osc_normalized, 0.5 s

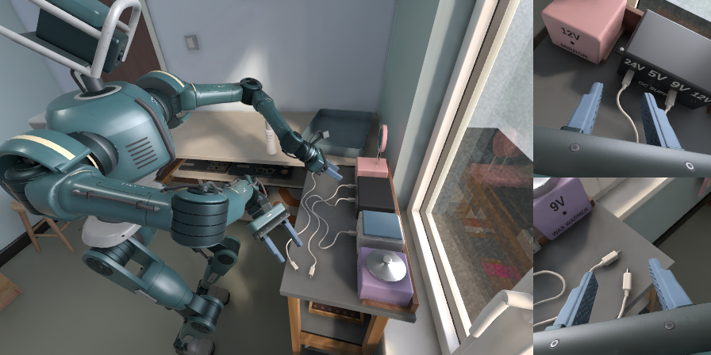R 475 -99 65, 61 -49 -62, -62 -78 0, 60. L 616 227 91, 74 10 -66, 15 -99 2, 44. Base. Camera 537 -511 620, -19 78 -59, 98 16 -10

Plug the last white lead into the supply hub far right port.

[0.000, 0.000, 0.000, 0.000, 0.000, 0.000, -0.08, -0.304, 0.616, 0.161, 0.000, 0.015, 0.512, -0.08, 0.000, 0.000, 0.000]
